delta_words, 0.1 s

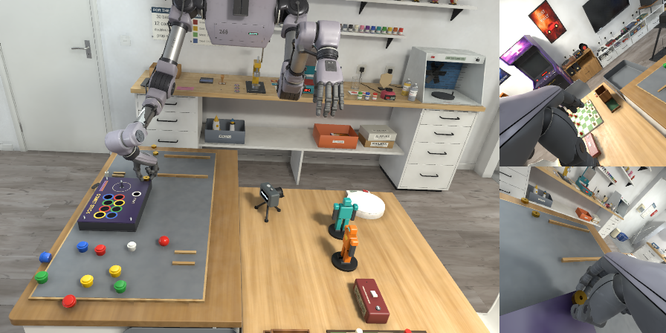R -366 772 1254, 0 100 0, 71 0 70, 21, tips 15 28 125, 22 64 126, 5 64 125, -11 41 66, -27 38 59. L 238 361 1064, 0 100 0, -1 0 100, 96, tips 15 12 123, 26 -105 124, 5 -106 125, -16 -106 122, -40 -102 103. Base. Camera 1723, 3 48 87, 100 -7 0

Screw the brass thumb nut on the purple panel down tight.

R right 0 cw 1 close 19t503529488i499486494m500488494r500500497l500500498 L right 0 B500500500
